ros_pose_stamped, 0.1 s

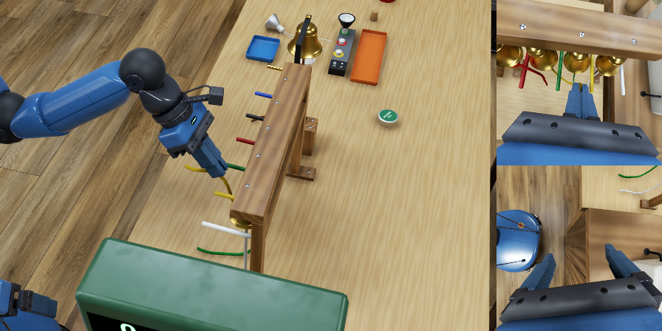R 455 -1 986, 17 43 -89, 89 31 33, 94. L 647 341 1098, 57 5 -82, 8 -100 0, 4. Camera 1007 -332 1926, -28 62 -73, 90 43 2
right_pose: {position: {x: 0.4555, y: -0.0010, z: 0.9859}, orientation: {x: -0.536, y: -0.809, z: -0.234, w: 0.050}}
right_gripper: {position: 0.0940}
left_pose: {position: {x: 0.6472, y: 0.3410, z: 1.0982}, orientation: {x: -0.953, y: -0.039, z: -0.301, w: 0.013}}
left_gripper: {position: 0.0043}

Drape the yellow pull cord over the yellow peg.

right_pose: {position: {x: 0.4556, y: -0.0011, z: 0.9858}, orientation: {x: -0.536, y: -0.809, z: -0.234, w: 0.050}}
left_pose: {position: {x: 0.6672, y: 0.3160, z: 1.1139}, orientation: {x: -0.954, y: -0.019, z: -0.298, w: 0.003}}
left_gripper: {position: 0.0001}
